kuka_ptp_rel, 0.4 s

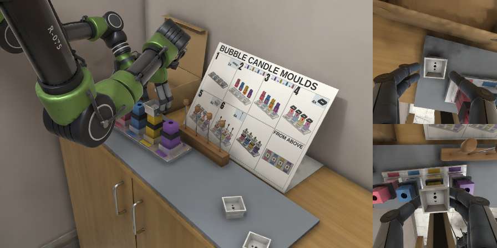R joints -13 11 93 38 -90 112, 525 -49 138, 0 0 -100, -7 -100 0, 37, tips 0 -27 145, 12 27 146, -12 27 146. L joints 2 25 60 40 -89 84, 613 174 65, -1 0 -100, -2 -100 0, 55, tips 0 36 145, 12 -36 146, -12 -36 146. Torso joints 837. Base. Camera -136 -716 678, 65 54 -54, 65 -76 3

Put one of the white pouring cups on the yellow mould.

R: PTP_REL {A1 0.05, A2 -0.19, A3 -1.66, A4 0.03, A5 1.45, A6 -1.18}
R: GRIP(21.7)
L: PTP_REL {A1 0.06, A2 0.80, A3 -5.73, A4 0.38, A5 4.18, A6 -3.64}
L: GRIP(58.0)
L: SET_thumb({thumb_x 0.0, thumb_y 1.3, thumb_z 0.9})
